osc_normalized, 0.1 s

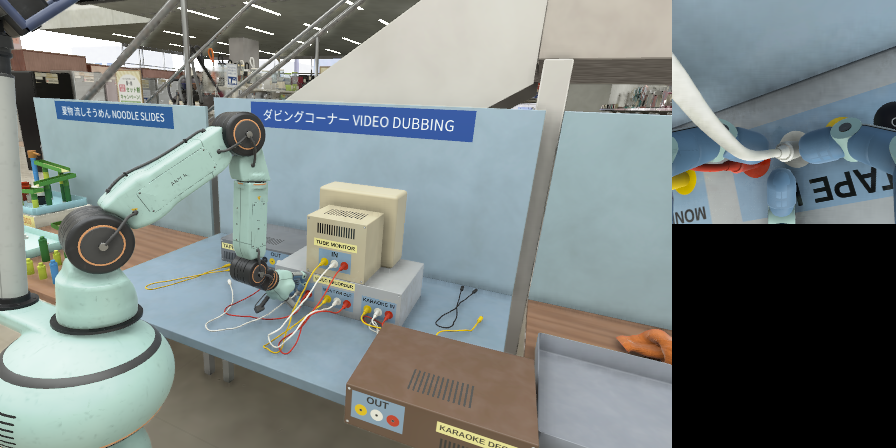R 478 -174 46, 80 -12 -59, 53 59 60, 20, tips 0 -19 132, 17 9 132, -14 6 131. Base. Camera -498 -753 622, 87 41 -29, 43 -90 4

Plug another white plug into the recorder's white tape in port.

[-0.012, -0.010, 0.033, 0.019, 0.032, -0.028, 0.58, 0.000, 0.000, 0.000, 0.000, 0.000, 0.000, -0.007, 0.011, 0.002, 0.000, 0.000, 0.000]
